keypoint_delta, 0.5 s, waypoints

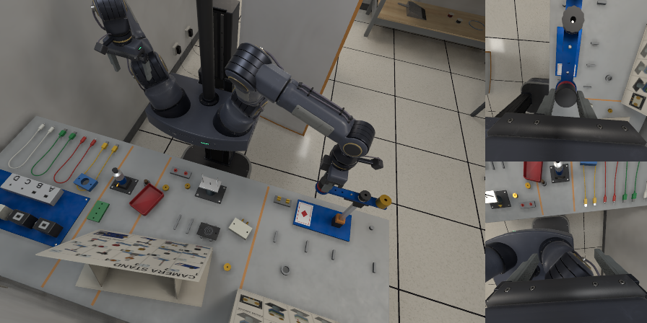R -334 648 755, 0 100 0, -95 0 30, 110. L 313 721 387, 1 100 0, -30 0 -95, 40. Base. Camera 1002, 6 85 53, 100 -7 0

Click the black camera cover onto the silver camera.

R500500500 L501499500496500486505500515 B500500500
